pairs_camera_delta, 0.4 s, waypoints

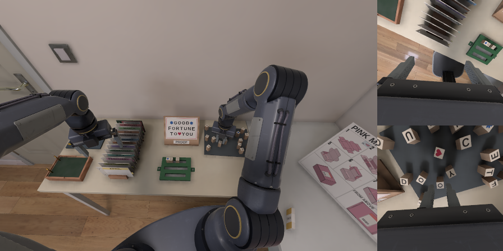R 175 82 862, 0 65 76, 95 25 -21, 25. L -314 86 583, 0 65 76, 94 -25 22, 110. Base. Camera 776, 0 -65 -76

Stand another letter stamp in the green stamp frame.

R: position x=+0 y=+17 z=+19 | L: position x=+0 y=+0 z=+0 rotation rx=+0.1 ry=+0.0 rz=+0.0 | base forward=+0 left=+0 turn_left=+0.0
